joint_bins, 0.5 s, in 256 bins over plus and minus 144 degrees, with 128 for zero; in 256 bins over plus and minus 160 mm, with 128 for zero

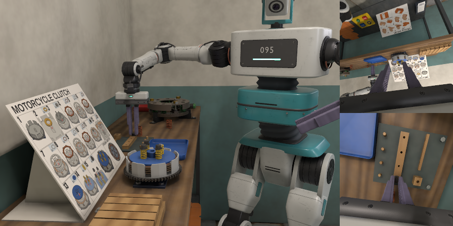R joints 64 93 -75 110 -92 79 -17, 341 -481 858, 0 0 -100, 57 -82 0, 13. L joints 4 46 16 121 100 -82 -41, 415 216 997, 33 -80 -50, 92 38 0, 40. Torso joints 343. Base. Camera 1229 463 1196, -75 -63 -20, -64 77 -2

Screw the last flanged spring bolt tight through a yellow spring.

131 126 132 129 130 135 122 0 128 128 128 128 128 128 128 80 128 128 128 128
